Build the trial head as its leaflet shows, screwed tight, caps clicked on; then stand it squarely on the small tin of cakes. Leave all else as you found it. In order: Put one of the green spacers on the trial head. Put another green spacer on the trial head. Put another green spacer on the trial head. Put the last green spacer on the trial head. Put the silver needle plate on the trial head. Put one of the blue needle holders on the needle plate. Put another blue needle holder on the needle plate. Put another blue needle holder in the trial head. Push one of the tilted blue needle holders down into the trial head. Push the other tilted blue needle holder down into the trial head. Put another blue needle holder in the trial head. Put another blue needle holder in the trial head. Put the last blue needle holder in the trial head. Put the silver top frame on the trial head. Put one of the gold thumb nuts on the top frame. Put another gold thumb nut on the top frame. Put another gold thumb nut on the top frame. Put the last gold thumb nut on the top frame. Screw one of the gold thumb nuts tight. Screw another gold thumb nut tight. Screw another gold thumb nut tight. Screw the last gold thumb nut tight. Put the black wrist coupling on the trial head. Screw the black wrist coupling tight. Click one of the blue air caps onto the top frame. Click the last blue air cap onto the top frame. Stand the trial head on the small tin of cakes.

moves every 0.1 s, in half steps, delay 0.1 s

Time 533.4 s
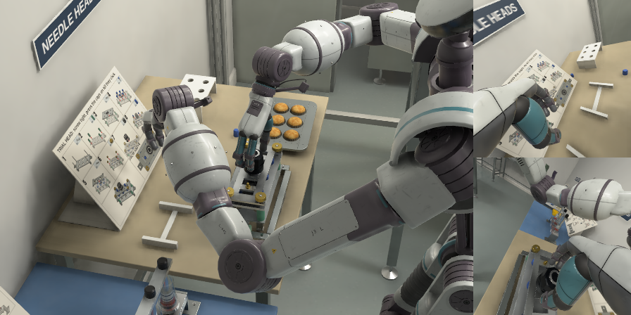C539 R508792608499600501447500415067t522515653i534602655m509602654e602747707 L445787612500600500562500421038t521471653i534413654m509413654e504777496

R496502500499414497500
R496500500500418500500m500499500
R498502499501428498500
R500500500501444498500t500504500i500497500m500497500
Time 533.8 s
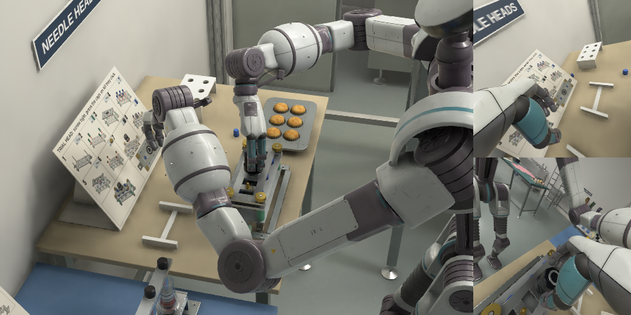C539 R508793608499600499513499401067t522515653i534601655m509602654e589749702 L445787612500600500562500421038t521471653i534413654m509413654e504777496

R498502499501462498500t500507500i500493500m500494500
R500502500501480498500t500510500i500490500m500491500
R500500500501492498500t500511500i500489500m500489500
Rt500498500i500489500m500489500
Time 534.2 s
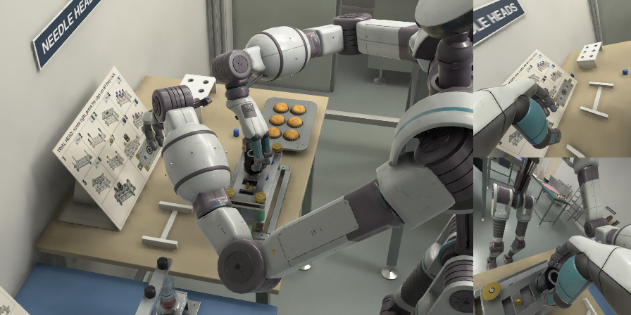C539 R508793608500600499536499407055t522520654i534595655m509596654e581750698 L445787612500600500562500421038t521471653i534413654m509413654e504777496

Ri500494500m500490501
Rt500506499i499498499m500500499
Rt501516498i499498499m500499498
Rt501522496i499496498m500497497
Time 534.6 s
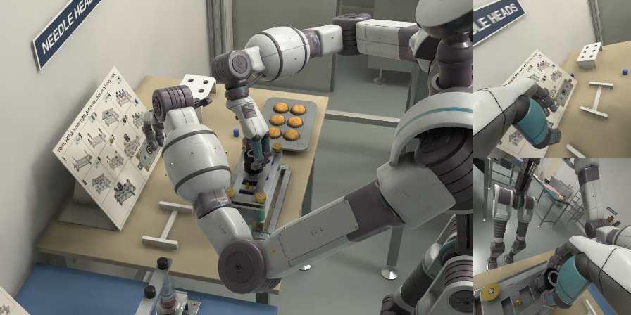C539 R508793608500600499537499407049t522519654i534587655m509588655e581750698 L445787612500600500562500421038t521471653i534413654m509413654e504777496

Rt501519497i499494499
Rt501518497i499491498m500492498
R501498498500506500500
R501498498500512500500
